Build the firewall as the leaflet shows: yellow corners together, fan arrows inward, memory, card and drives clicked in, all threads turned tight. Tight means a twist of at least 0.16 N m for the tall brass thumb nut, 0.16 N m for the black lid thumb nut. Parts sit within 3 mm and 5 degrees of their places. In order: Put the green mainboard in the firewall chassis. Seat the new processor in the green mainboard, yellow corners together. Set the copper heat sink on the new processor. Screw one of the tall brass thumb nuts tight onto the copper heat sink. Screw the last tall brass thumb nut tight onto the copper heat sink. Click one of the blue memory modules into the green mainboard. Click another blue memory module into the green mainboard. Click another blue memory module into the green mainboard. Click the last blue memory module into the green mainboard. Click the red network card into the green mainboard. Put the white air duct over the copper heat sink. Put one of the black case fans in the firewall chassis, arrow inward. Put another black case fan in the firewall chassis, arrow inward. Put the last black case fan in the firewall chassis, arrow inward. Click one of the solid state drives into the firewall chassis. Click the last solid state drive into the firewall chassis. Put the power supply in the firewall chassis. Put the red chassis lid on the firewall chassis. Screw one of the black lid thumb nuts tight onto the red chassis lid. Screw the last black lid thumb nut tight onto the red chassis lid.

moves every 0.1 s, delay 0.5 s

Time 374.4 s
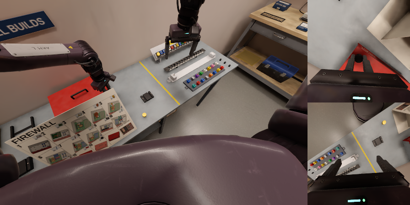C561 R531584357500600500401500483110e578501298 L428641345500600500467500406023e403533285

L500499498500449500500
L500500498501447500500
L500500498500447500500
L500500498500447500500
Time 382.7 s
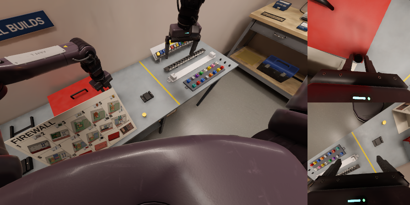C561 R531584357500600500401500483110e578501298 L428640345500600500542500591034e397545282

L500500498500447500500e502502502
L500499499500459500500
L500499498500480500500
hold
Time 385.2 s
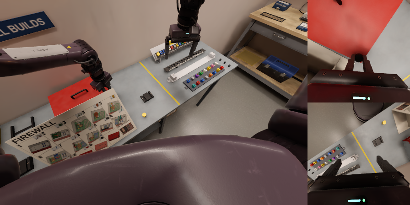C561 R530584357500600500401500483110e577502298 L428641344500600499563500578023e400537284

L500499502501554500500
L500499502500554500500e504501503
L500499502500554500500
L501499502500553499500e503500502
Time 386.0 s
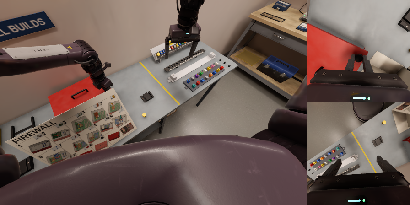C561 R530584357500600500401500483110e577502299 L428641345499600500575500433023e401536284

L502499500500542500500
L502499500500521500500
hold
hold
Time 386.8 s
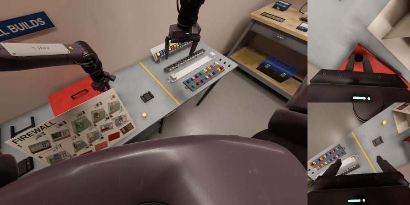C561 R531584357500600500401500483110e578502298 L428641345500600500467500406023e403532285

hold
hold
L500499498500496500500
L500499498500477500500
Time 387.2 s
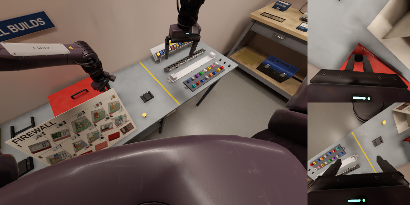C561 R531584357500600500401500483110e578502298 L428641345500600501466500406026e403532285

L500499498500458500500
L500500498500449499500
L500500499500447499500
L500499499500447500500
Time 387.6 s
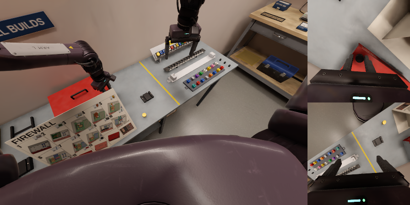C561 R530584357500600500401500483110e578502298 L428641345500600500468500405033e403532284

L500499499500447500500
L501499498500447500500
L500499498500447500500
L500499499500447500500
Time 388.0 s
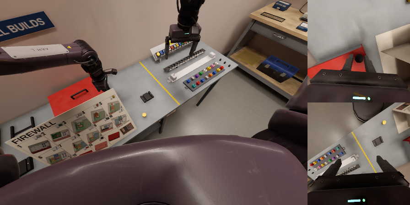C561 R531584357500600500401500483110e578502298 L428641345500600500538500408033e400537284

L500500499500447501500
L501500499500447501500e502505503
L501499499500447500500e503500503
L501498499501447500500e502499502
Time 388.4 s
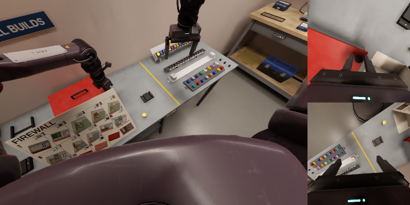C561 R530584357500600500401500483110e578502298 L428641345500600500593500464033e398543283

L500500498500447500500e502502502
L500500499500447500500e503501503
L500499499500447500500e502503502
L501498499500447500500e504500503
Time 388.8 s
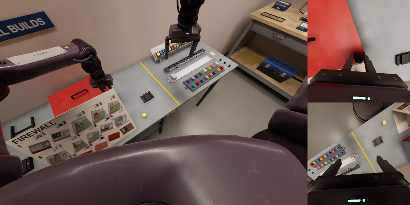C561 R531584357500600500401500483110e578502298 L428641345500600500595500533033e397546282

L501499498500447500500e502500503
L501499499500447500500e503500503
L500501498500447500500e502503502
L500499499500447500500e502502502
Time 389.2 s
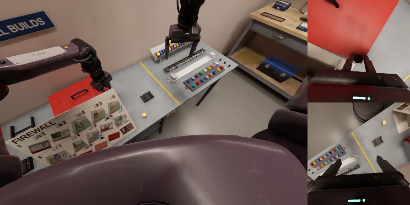C561 R530584357500600500401500483110e578501298 L428640345500600500533500595033e397545282

L500498499500450500500e503499503
L500499499500469500500
L501500498500489500500
hold
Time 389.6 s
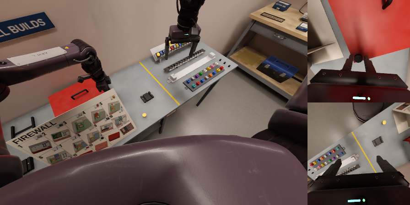C561 R531584357500600500401500483110e578502298 L428641345500600500455500589033e397545282

L500499499500500500479
hold
L500499499
hold
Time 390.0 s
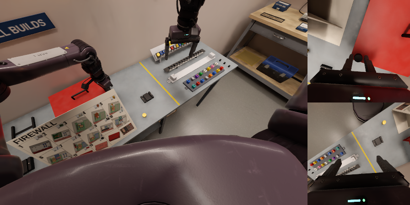C561 R530585357500600500401500483110e578502298 L428642345500600500418500558033e397546282

hold
hold
L499499499501504501500
L499499499501523501500
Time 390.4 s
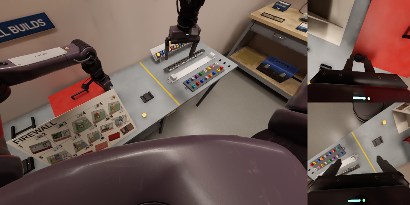C561 R530585357500600500401500483110e578502298 L428642345500600500418500558024e397546282

L499499499501543500500
L499499500501551500500e505489503
L499499500501553500500
L499499500501554500500
L499499500501554500500
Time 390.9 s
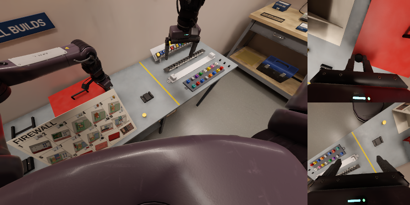C561 R530585357500600500401500483110e578502298 L428642345500600500423501563023e397546283

L499499500501554500500e508487504
L499499501501554500500e505494503
L499499501501554500500
L499499501501553500500e503499502
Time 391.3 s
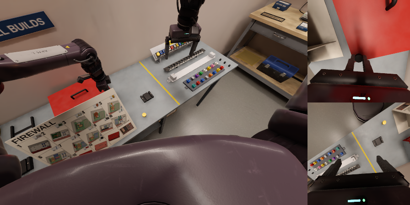C561 R530584357500600500401500483110e577501298 L428641345500600499488501599023e399540284

L499498501501553500500e501502501
L499498501501554500500
L499498501501554499500e502502502
L500498502500554499500e502503502
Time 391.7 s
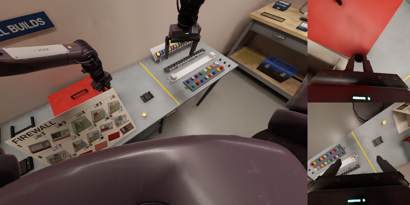C561 R530584357500600500401500483110e577502298 L428641345500600499563501577023e400537284

L500498502500554499500e502503502
L500498502501554499500
L501498501501554499500e503499502
L501498501500554499500e502503502
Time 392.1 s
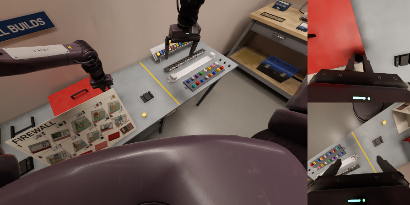C561 R530584357500600500401500483110e577502298 L428641344499600500600501508023e400537284

L501498501500553499500e502502502
L501498501500553499500e502503502
L501498501500554500500
L501498501500551500500
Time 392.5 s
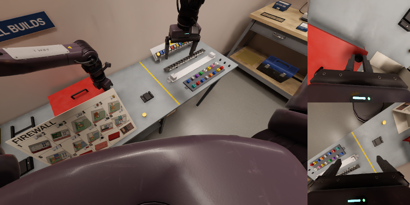C561 R530584357500600500401500483110e577502298 L428641345499600500575500433023e401536284

L501498500500532500500
hold
hold
hold
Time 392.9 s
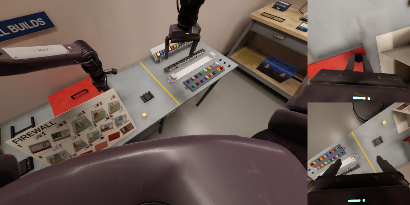C561 R531584357500600500401500483110e578502298 L428641345500600500504500400023e401536284

L501498500500501500511
hold
hold
hold
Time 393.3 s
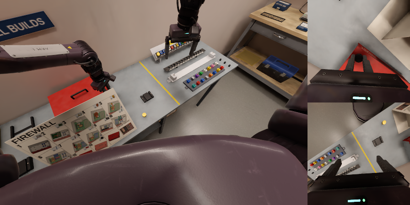C561 R530584357500600500401500483110e578502298 L428641345500600500467500406023e401534284

hold
hold
L501500498500496500500
L501499498500477500500
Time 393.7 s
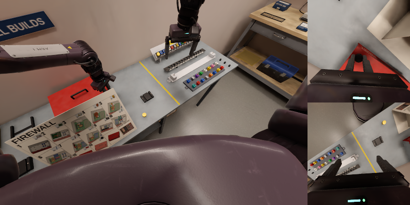C561 R530584357500600500401500483110e578502298 L428641345500600501466500406027e401534284

L500499498500458500500
L500499498500449500500
L500500499500447500500
L500500499500447500500
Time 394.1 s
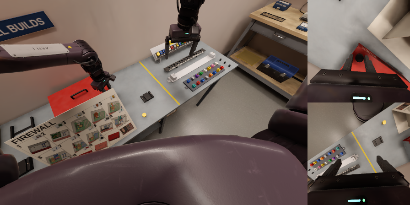C561 R530584357500600500401500483110e578502298 L428641345500600500468500405034e401534284

L500499499500447500500
L500499499501447500500
L500499498501447500500
L501499498500447500500
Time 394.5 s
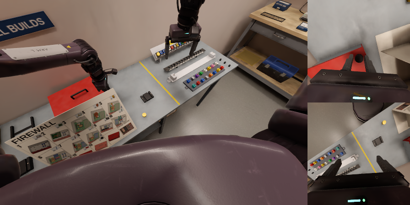C561 R531584357500600500401500483110e578502298 L428641345500600500538500408034e399539283

L500499499500447500500e503503503
L500500499500447500500
L501499499500447500500e503499503
L500500498500447500500
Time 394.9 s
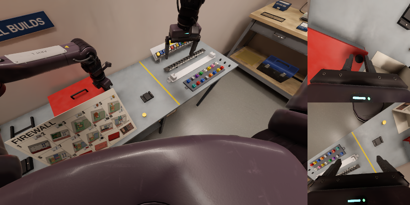C561 R531584357500600500401500483110e578502298 L428641345500600500593500463034e397545282

Re496503502 L500498499501447500500e503498502
L500499498500447500500
Re496502503 L501499499500447500500e504499503
L500500498500447500500
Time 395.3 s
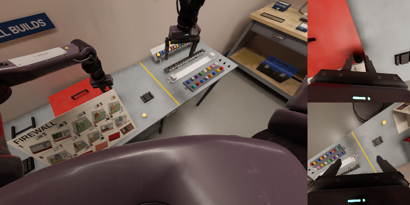C561 R530585357500600500401500483110e578502298 L428642345500600500591500542034e397546282

L500499499500447500500e504500502
L500500498500447500500e504499503
L501498499500447500500e504499503
L501499499500447500500
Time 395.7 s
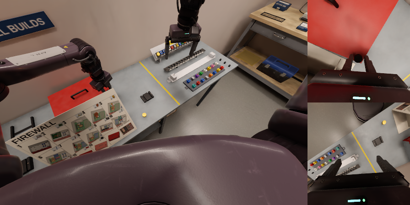C561 R531584357500600500401500483110e578502298 L428641345500600500532500595034e397546282

L501500499500451500500e503500503
L500499498500469500500
L500498499500489500500
hold
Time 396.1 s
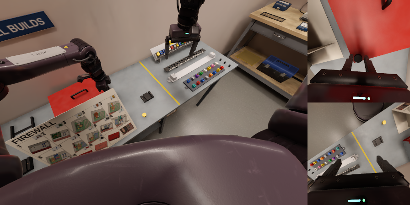C561 R530584357500600500401500483110e578502298 L428641345500600500454500589034e397545282

L500500499500500500479
hold
hold
L501499498
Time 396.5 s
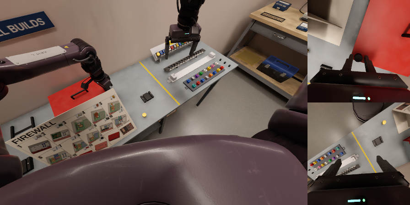C561 R530584357500600500401500483110e578502298 L428641345500600500418500558034e397545282

hold
hold
L499499499501504500500
L499499499501523500500
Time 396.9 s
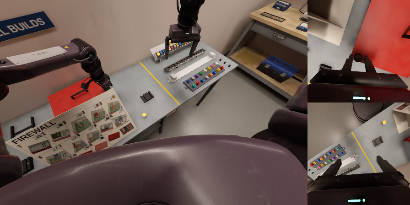C561 R531584357500600500401500483110e578502298 L428641345500600500418500558030e397545282

L499499499500542500500e506490504
L499499499500551501500
L499499500500554501500
L499499500500554500500e508489505
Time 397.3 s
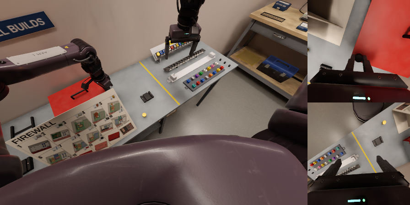C561 R530584357500600500401500483110e578502298 L428641345500600500420500560023e397545282

L499499500501553500500
L499499500501553500500
L499499501501553500500e505496503
L499499501501553500500e502503502
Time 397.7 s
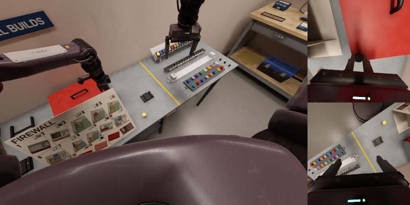C561 R530584357500600500401500483110e577502298 L428640345500600500478500598023e398540283

L499499501501554500500
L499499501501554500500e504501503
L499498501501553500500e502503502
L499498502500553500500e502502502
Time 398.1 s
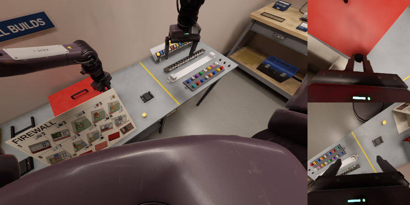C561 R530584357500600500401500483110e577502298 L428641345500600500547500589023e400537284

L500498502500553500500e502502502
L500498502501553500500
L500498502501554500500e504501503
L501498502501554500500e502504502
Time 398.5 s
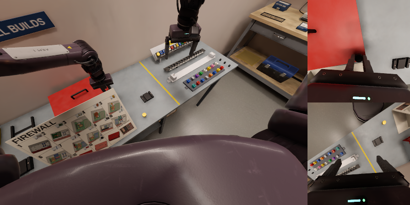C561 R530584357500600500401500483110e577502298 L428641344500600500598500518023e400537284

L501498501501554499500
L500498500500555500500e503499502
L499498500500555500500
L499498500500555500500
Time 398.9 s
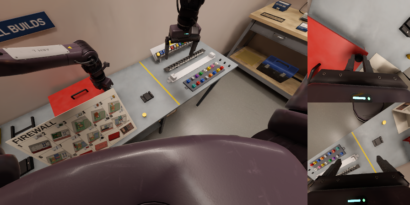C561 R530584357500600500401500483110e578502298 L428641345499600500581500442023e400537284

L499498500501552500500
L500498501501534500500
hold
hold
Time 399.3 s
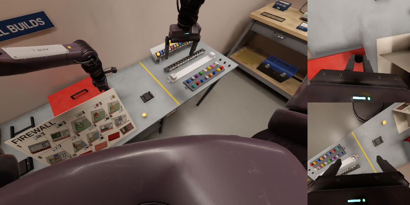C561 R530584357500600500401500483110e577502298 L428641345500600500516500401023e400536284

hold
L500498500501509500500
L500498500501515500500
L501498500500511500500
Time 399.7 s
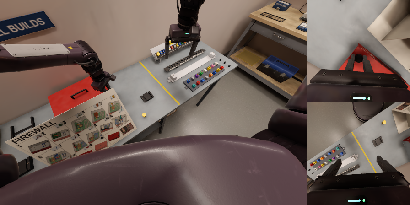C561 R530584357500600500401500483110e578502298 L428641345500600500468500405023e402533285

hold
hold
L501498500501501500511
hold
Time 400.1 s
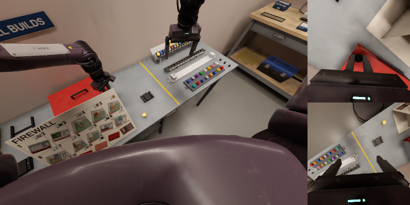C561 R530584357500600500401500483110e578502298 L428641345500600500458500409023e403532284

hold
hold
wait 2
L500499498
L499491498
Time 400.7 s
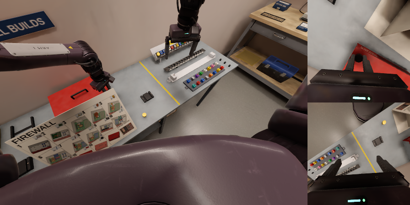C561 R531584357500600500401500483110e578502298 L428641345500600500455500411023e403532285

L497482498500500500505
L489477496500497500500
L478479494500494500500
L463487492500491500500
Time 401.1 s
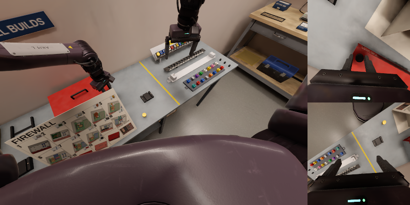C561 R530584357500600500401500483110e578502298 L428641345500600500455500411034e403532284

L452495490500488500500
L447499489500487500500
L447499489500487500500
L448499489500486500500e483513486
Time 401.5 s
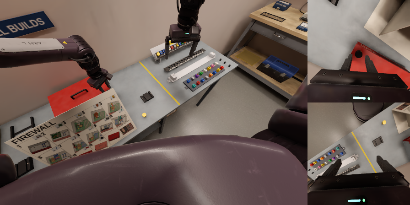C561 R530584357500600500401500483110e578502298 L424633344500600501457501410039e399527280

L449499489500487501500e485515488
L454500489499488501500
L461499491500490500500
L473499494500493500500
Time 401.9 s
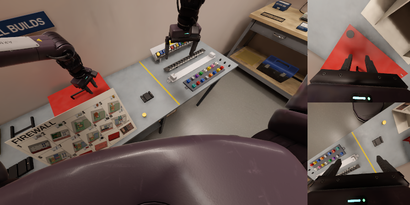C561 R531584357500600500401500483110e578502298 L404631340500600501474501403039e390528272

L485499496500496501500
L494498497500498501500
L499498498
hold
